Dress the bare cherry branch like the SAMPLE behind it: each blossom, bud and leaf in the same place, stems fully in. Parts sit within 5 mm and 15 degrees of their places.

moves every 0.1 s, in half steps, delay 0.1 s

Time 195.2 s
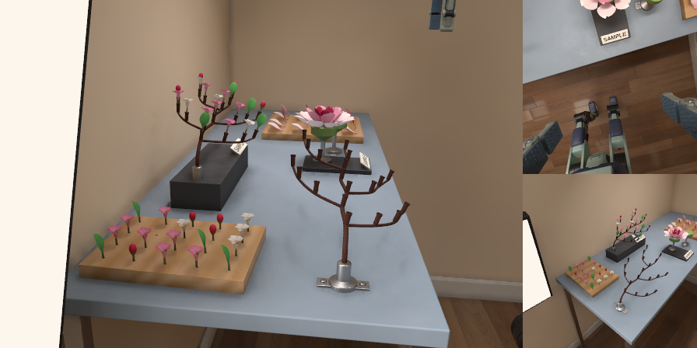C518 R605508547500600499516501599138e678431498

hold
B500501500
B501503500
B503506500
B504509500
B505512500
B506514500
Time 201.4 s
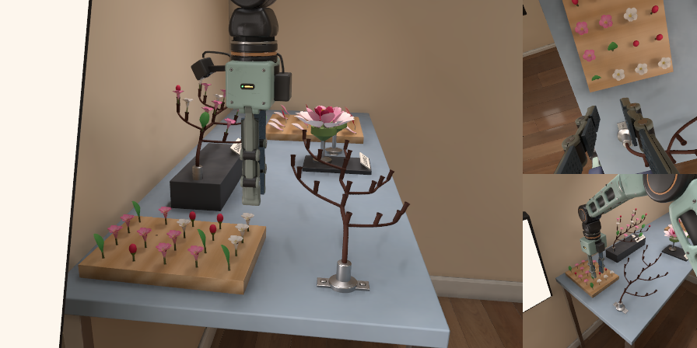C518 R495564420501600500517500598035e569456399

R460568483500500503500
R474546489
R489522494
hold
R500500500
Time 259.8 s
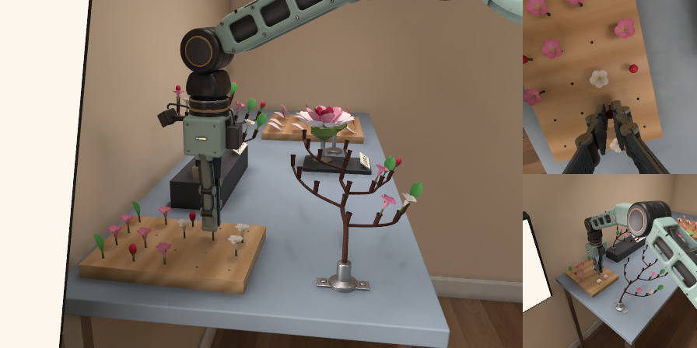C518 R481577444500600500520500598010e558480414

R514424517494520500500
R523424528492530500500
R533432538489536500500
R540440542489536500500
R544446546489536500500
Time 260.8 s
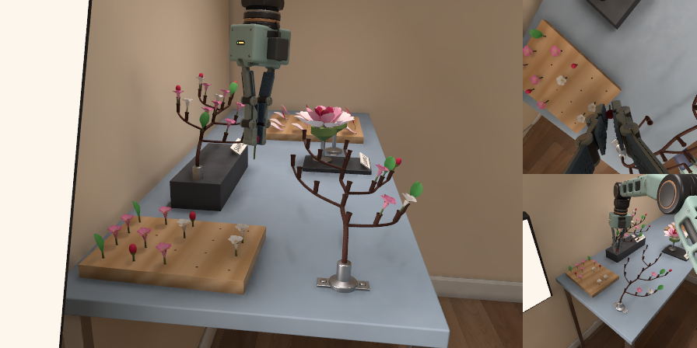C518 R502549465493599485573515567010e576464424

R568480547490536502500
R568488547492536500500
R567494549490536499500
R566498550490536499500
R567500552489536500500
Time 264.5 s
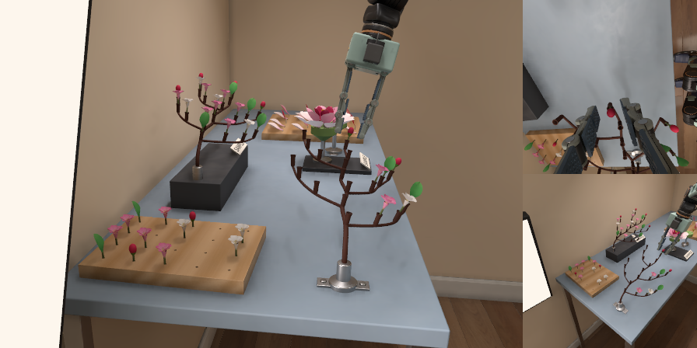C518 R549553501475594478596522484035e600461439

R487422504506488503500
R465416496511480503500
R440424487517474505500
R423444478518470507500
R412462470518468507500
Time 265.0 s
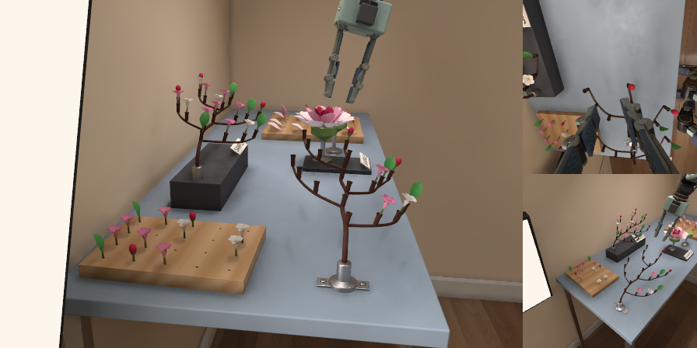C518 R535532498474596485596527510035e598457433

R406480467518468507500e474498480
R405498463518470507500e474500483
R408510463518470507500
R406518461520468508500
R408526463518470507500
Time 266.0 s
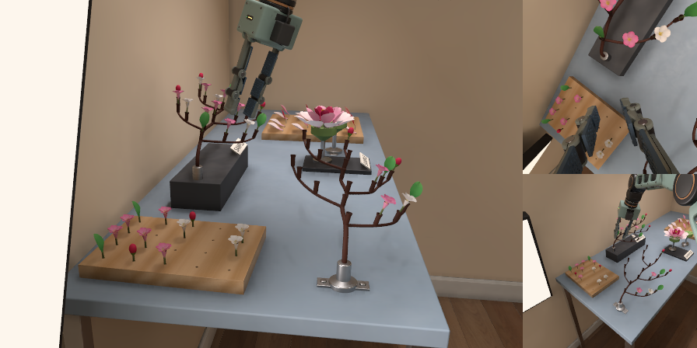C518 R485543478466594502568524569035e580462424

R413540466518468507500
R413542466518468507500
R415544467520470508500
R415546467520470508500
R416548468520470508500
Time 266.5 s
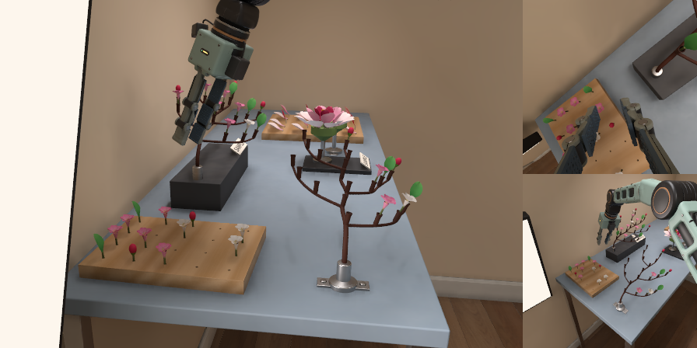C518 R464554469459591507546514588035e567473422

R419554471520470508500
R426562475518470507500
R433574480517470508500
R453574488513478507500
R474564492509488506500
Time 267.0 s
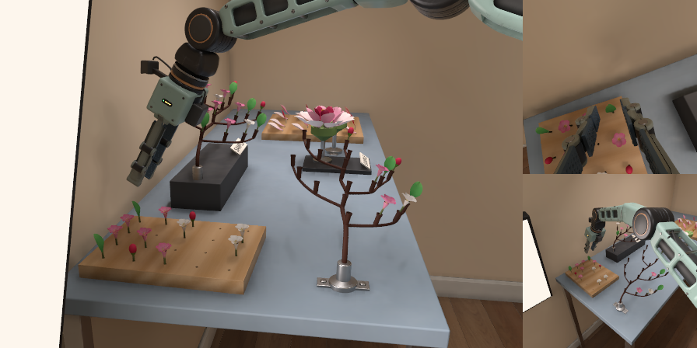C518 R446572463452587509520501598035e557491420

R490542499
R499518501501498501500
hold
hold
R500500500
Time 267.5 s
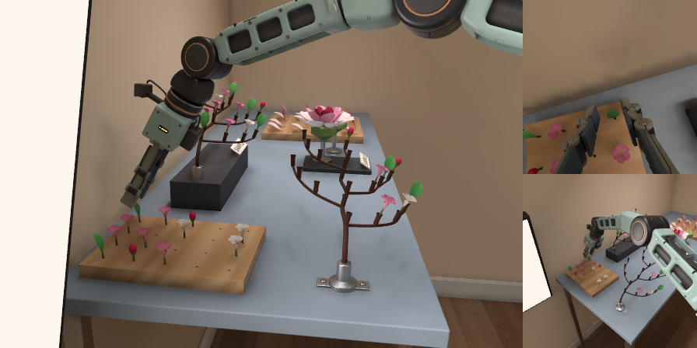C518 R444577463451586509518500598035e556493421

R500506500
R500514503
R500520503
R500526503
R501526501
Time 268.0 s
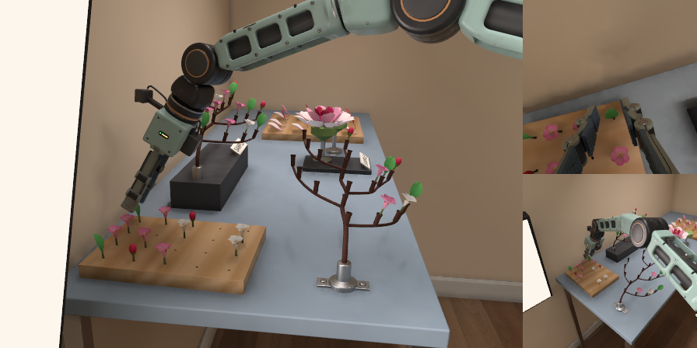C518 R444581463451586509518500598035e555496421

R500522500
R500512500
R500506500
hold
hold
hold
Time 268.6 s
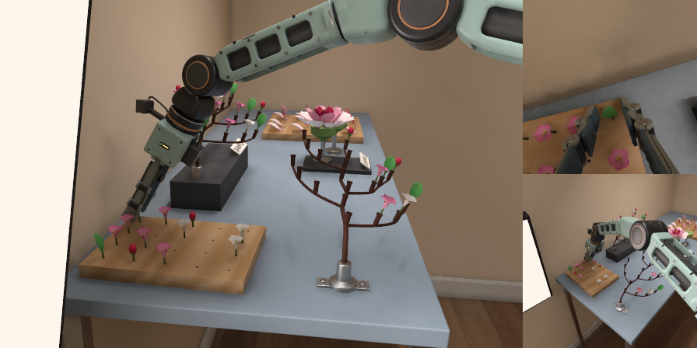C518 R444585463450586509518500598035e555498421

R500500500500500500483
hold
hold
hold
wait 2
R500488500
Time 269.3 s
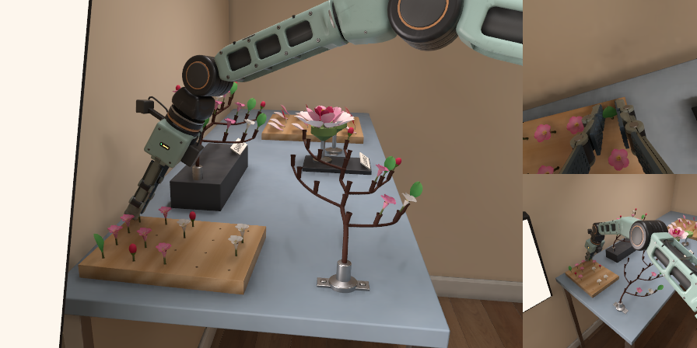C518 R444585463450586509518500598019e555498421

R500468500
R506446500500504500500
R513426501497508500500
R530420501494516500500
R551422505493528501500
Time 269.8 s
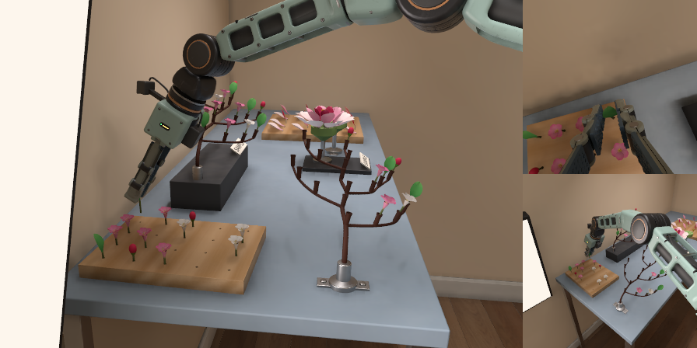C518 R446572463451586511522501597019e559485420

R568426508492536503500
R579434510490538502500
R585446513489536500500
R585454513489536500500
R586454517490536502500
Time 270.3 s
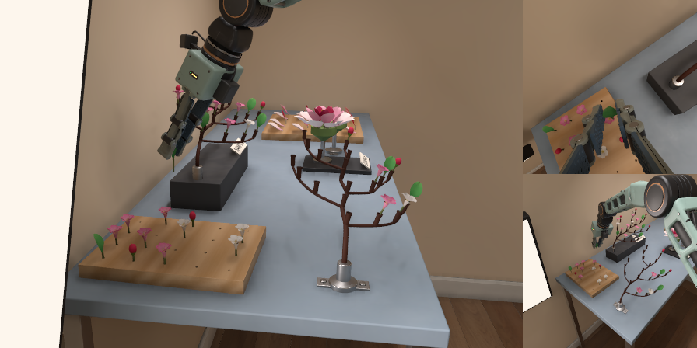C518 R466554466454587519553510584019e573460413

R587454520492536500500
R588456524490538499500
R588460527489538500500
R589468532489536500500
R591476533490536502500
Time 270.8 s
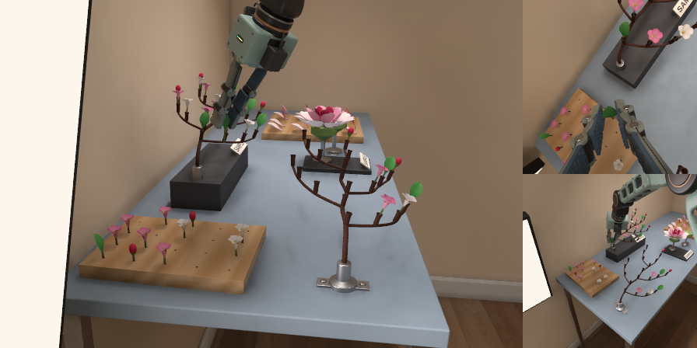C518 R491542472460588527578517560019e586446405

R592488531492536500500
R594496530490538499500
R592504529489536500500
R596512527490536502500
R598516526492536500500
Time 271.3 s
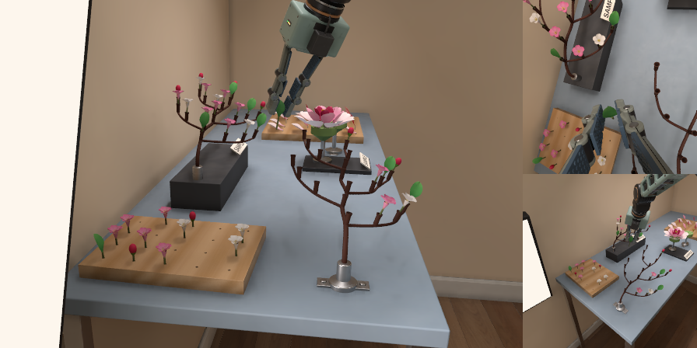C518 R519541481470590531594523524019e595440402

R594518524492536500500
R594524524490538502500
R596528522490536502500
R586530517492528500500
R565528513496516499500
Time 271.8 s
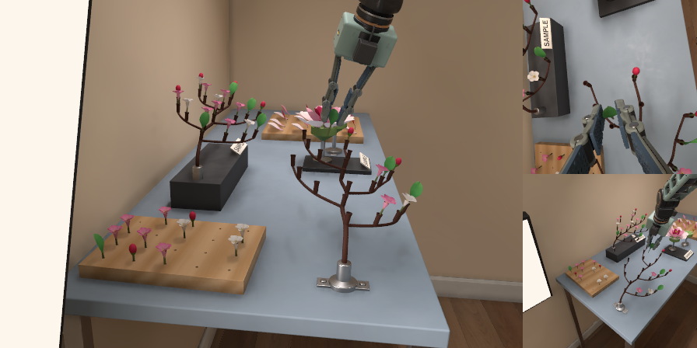C518 R542546486478592532596526493019e601437402

R540522508499508499500
R517510503
hold
hold
hold
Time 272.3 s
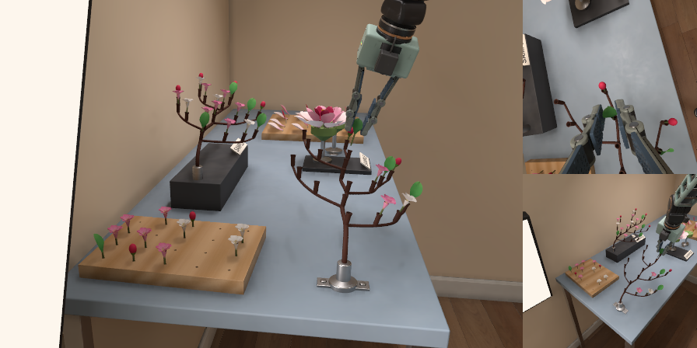C518 R550550488480593532596525488019e602437402

hold
R499506501
R499514501
R497522500
R496526496
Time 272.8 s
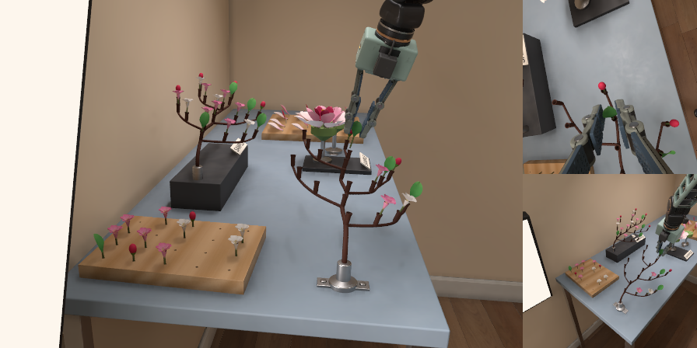C518 R549554488480593532596525488019e600438403

R494524494
R494518494
R497512497
hold
hold
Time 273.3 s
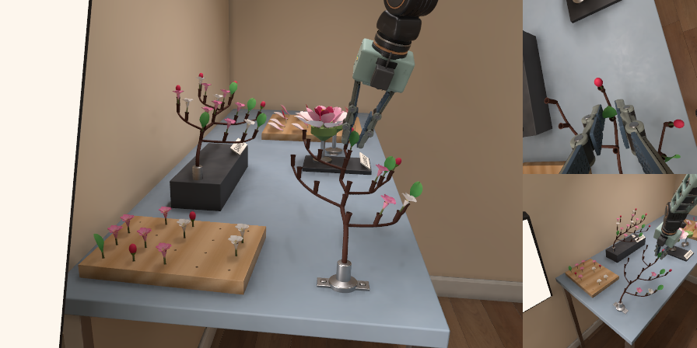C518 R548556487480593532596525488019e599439404

R500504500500500500515
hold
hold
hold
hold
hold
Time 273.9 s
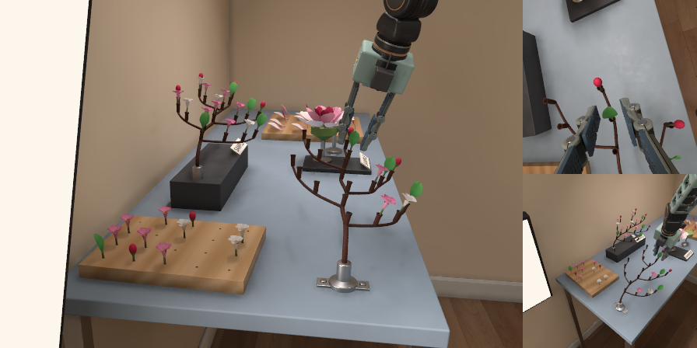C518 R548557487480593532596525488034e599439404

R501488501
R507470504
R509448508500498500500
R504432510499494499500
R486422509501486499500
